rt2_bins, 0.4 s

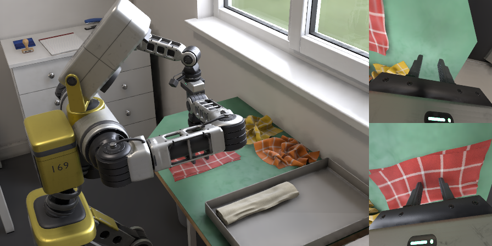R 397 29 14, 0 0 -100, -100 -1 0, 41. L 479 232 92, 1 0 -100, 1 100 0, 39. Base. Camera -151 -1078 875, 35 79 -50, 90 -44 -5

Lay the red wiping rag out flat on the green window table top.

0 128 127 128 128 127 128 188 128 128 128 128 128 128 165 128 128 128
